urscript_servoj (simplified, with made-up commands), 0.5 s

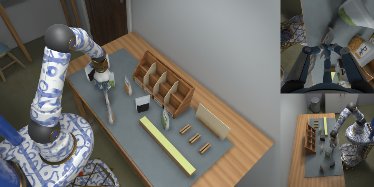R joints -16 31 11 115 -9 34 60, 434 178 137, 0 1 -100, 89 -46 -1, 0, tips 0 -10 147, 6 4 147, -6 5 146. Torso joints 565. Base. Camera 65 -529 1078, 41 45 -79, 74 -67 0
servoj([-0.2846, 0.5410, 0.1846, 2.0155, -0.1527, 0.5964, 1.0504])
rq_move(254)
set_thumb([0.000, -0.010, 0.147])
set_index([0.006, 0.004, 0.147])
set_middle([-0.006, 0.005, 0.146])
set_torso([0.565])
set_base([0.000, 0.000, 0.0000])

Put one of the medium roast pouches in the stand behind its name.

servoj([-0.2627, 0.4972, 0.1990, 2.0048, -0.1411, 0.6516, 1.0138])
rq_move(255)
set_thumb([0.000, 0.001, 0.141])
set_index([-0.009, -0.005, 0.137])
set_middle([0.006, -0.004, 0.137])
set_base([0.000, 0.000, -0.0002])
